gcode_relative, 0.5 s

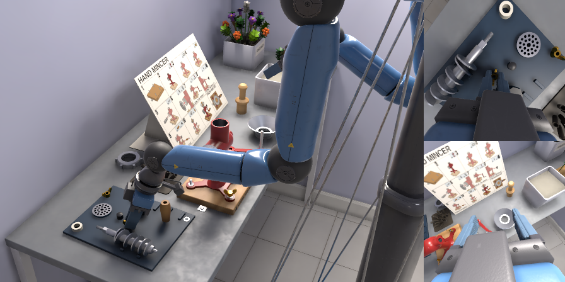R 413 -160 281, 73 0 -68, 0 -100 0, 78. L 414 422 26, 24 29 -93, 76 -65 0, 15. Base. Camera -384 931 901, 58 -59 -55, -71 -71 1

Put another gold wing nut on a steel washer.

T2 G91 G1 X-17.5 Y5.9 Z58.9 A-0.2 B0.1 C0.2 S0.1
